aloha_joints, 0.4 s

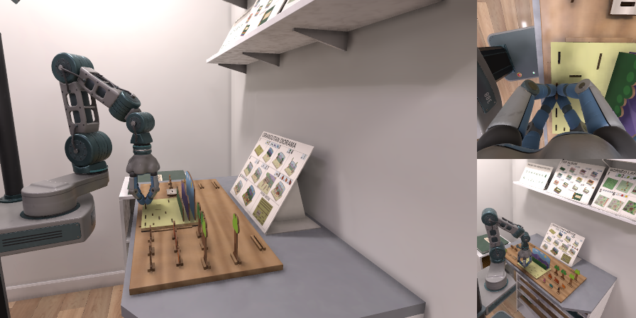R joints -45 82 -14 148 2 46 16, 337 -12 63, -1 -2 -100, 59 -81 1, 5, tips 0 -12 157, 13 0 156, 0 12 157, -12 0 157. Torso joints 571. Base. Camera 200 -1030 410, 42 88 -20, 90 -43 1
[-0.778, 1.427, -0.252, 2.581, 0.026, 0.807, 0.274, 0.03, 0.000, -0.012, 0.157, 0.013, 0.000, 0.156, 0.000, 0.012, 0.157, -0.012, 0.000, 0.157, 0.571, 0.000, 0.000, 0.000]

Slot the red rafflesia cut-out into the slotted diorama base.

[-0.806, 1.458, -0.201, 2.580, 0.026, 0.757, 0.273, 0.00, 0.000, -0.001, 0.152, -0.001, 0.000, 0.148, -0.001, -0.006, 0.146, 0.006, 0.000, 0.147, 0.571, 0.000, 0.000, 0.000]
